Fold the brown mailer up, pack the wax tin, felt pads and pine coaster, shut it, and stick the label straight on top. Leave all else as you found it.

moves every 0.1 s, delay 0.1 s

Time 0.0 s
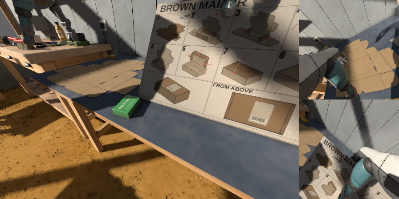C536 R544494327501600500531500595119t521487652i530630654m506630654e630489257 L420508350500600499469499405119t521514652i530370654m506370654e339526276 E517535

hold
R500499500 L500499500
R500496499e499499502 L500496500e501499501
R500493499e498498503 L500493499e501497502
R499490499e498495502 L500490499e502494502
R499487500e498491501 L500486499e502490502
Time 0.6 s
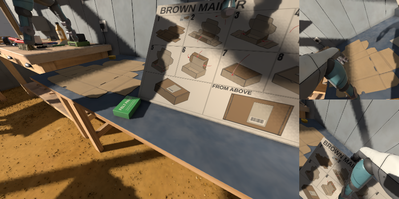C536 R544494328501600500531500595119t521487652i530630654m506630654e629490258 L420508350500600499469499405119t521514652i530370654m506370654e339527277 E517535

R500483500e498487499 L500483500e502486502
R500479499e497484498 L500480499e502483501
R500477498e496483498 L499477499e503484504
R500476499e496482498 L500476499e504484505
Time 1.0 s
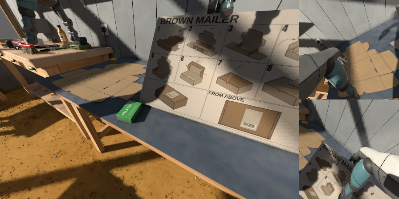C536 R544493329501600500531500595119t521487652i530630654m506630654e629491260 L421507352500600499469499405119t521514652i530370654m506370654e341528280 E517535

R500478500e497482497 L500479500e503483502
R500482500501500500500e498483497 L500482500501500500500e501483499
R500482500e499481496 L500481499e500482498
R500479499e498478495 L500478499e501478498
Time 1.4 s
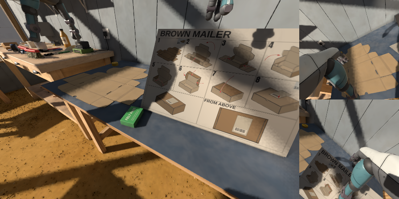C536 R545493332500600500531500595119t521487652i530630654m506630654e628493262 L422507354500600500469500405119t521514652i530370654m506370654e343530284 E517535

R500476499e497476495 L500476500e501476498
R500476500e497476495 L500476500e502476499
R500477500e497476495 L500477500e501477498
R500478500e497477495 L500478500e501477497
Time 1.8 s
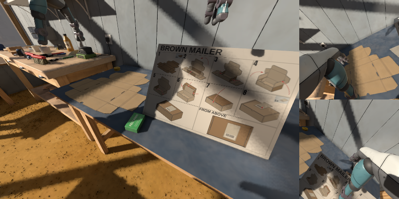C535 R546495336501600500531500595119t521487652i530630654m506630654e629495263 L423509358500600500469500405119t521514652i530370654m506370654e345532288 E517535

R500478500e497478495 L500478500e501478498
R500481500e498481496 L500481500e501482499
R500480500e498480496 L500481500e502481499
R500478501e497477496 L500479501e501479499
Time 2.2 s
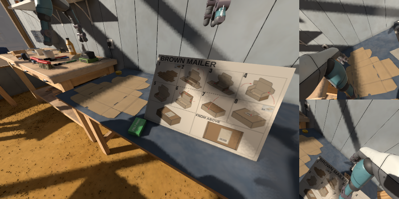C535 R548496339501600500531500595119t521487652i530630654m506630654e629496265 L424510361500600500469500405119t521514652i530370654m506370654e346534290 E517535

R500477500e497476495 L500476500e502478499
R500479500e498479496 L500478500e502479499
R500481500e498480496 L500480500e501480498
R500481501e498480496 L500482501e501482499
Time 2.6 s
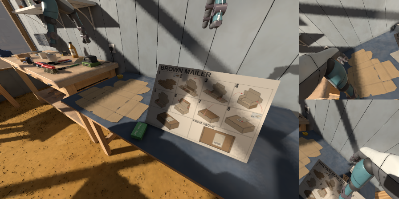C535 R549498342500600500531500595119t521487652i530630654m506630654e629498266 L425512365500600500469500405119t521514652i530370654m506370654e348536293 E517535

R500481500e498481497 L500481501e502483501
R500480500e498480497 L500480500e502481500
R501479500e498479497 L500479500e502480500
R501477500e498478497 L500478500e503480501
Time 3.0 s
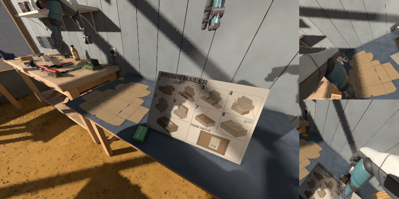C536 R549499345500600500531500595119t521487652i530630654m506630654e628498267 L426513367500600500469500405119t521514652i530370654m506370654e350537296 E517535

R500477501e497478497 L501477500e503479501
R500481501e498481497 L501480500e502481501
R500483500e498483498 L500482500e502484501
R500482500e498482498 L500482501e503485502
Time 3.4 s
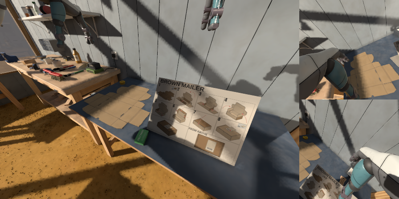C536 R550499347500600500531500595119t521487652i530630654m506630654e628499268 L427513370500600500469500405119t521514652i530370654m506370654e351538298 E517535

R500481500e498481498 L500482501e502484501
R500481500e498481498 L500481500e502482501
R500481500e498481498 L500481499e502483501
R500480500e498480498 L500481500e503483501
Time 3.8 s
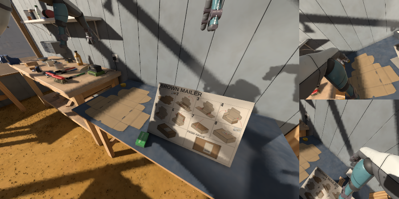C536 R551499349500600500531500595119t521487652i530630654m506630654e628499269 L427513372500600500469500405119t521514652i530370654m506370654e353539301 E517535

R500479500e498479497 L500479500e503481501
R500481500e498480497 L500480500e502482501
R501482500e498483498 L500482500e503484502
R500483500e499484498 L500483500e502485501
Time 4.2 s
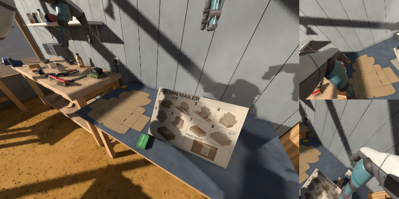C536 R551499351501600500531500595119t521487652i530630654m506630654e628499270 L428513374500600500469500405119t521514652i530370654m506370654e355540303 E517535

R500483500e499482498 L500482500e502484501
R500480500e498479497 L500480500e503482501
R500480500e498479497 L500480500e503482501
R500481500e498480497 L500481500e503482501
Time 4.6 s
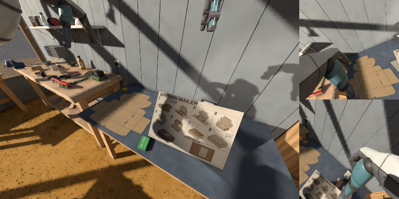C536 R552499353501600500531500595119t521487652i530630654m506630654e628500270 L429513376500600500469500405119t521514652i530370654m506370654e356541306 E517535

R500481501e498480497 L500482500e503483500
R500484501e499481497 L500484500e501483498
R500487501e500483496 L500487501e499483496
R500492500e500488497 L500491501e501489499
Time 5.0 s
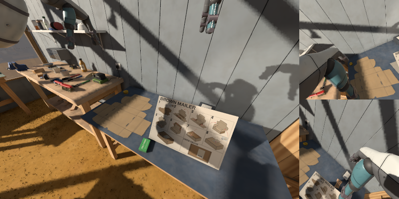C536 R553501357500600500531500595119t521487652i530630654m506630654e628501272 L430516379500600500469500405119t521514652i530370654m506370654e358544308 E517535

R501496500 L500495501499500500500e503496502
R501497501500500500500 Le503500503
R501500502 L501500501
R500500501
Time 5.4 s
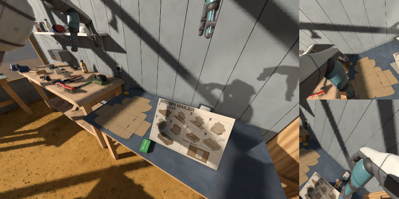C535 R554504358500600500531500595119t521487652i530630654m506630654e629502273 L430518381500600499469499405119t521514652i530370654m506370654e359546310 E517535

R499497499500500500500
hold
R500499499
R500495499e499497500 L499495499e503500502
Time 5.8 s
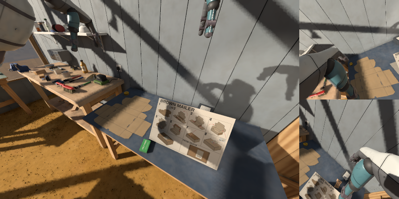C536 R554504358500600500531500595119t521487652i530630654m506630654e629502273 L430518381500600499469499405119t521514652i530370654m506370654e359546310 E517535

R500486498e498489499 L499486498501500500500e507496505
R499475497501500499500e497478495 L500476498e509488504
R499470496e496472492 L500471497501500500500e509481503
R498467496501500500500e495470491 L499468496e510478503
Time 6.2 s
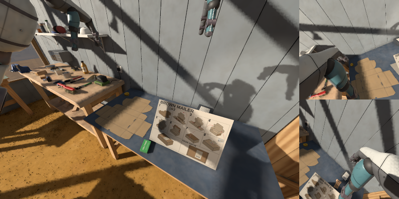C536 R554503360501600500531499595119t521487652i530630654m506630654e628503274 L431517382501600500469500405119t521514652i530370654m506370654e363549314 E517535

R499470498501500500500e495472491 L499470497e510478502
R500476500e495473490 L500475500e508479499
R501484503e495477489 L501483503e506482497
R502493505499500501500e496483490 L501493504499500501500e505488495
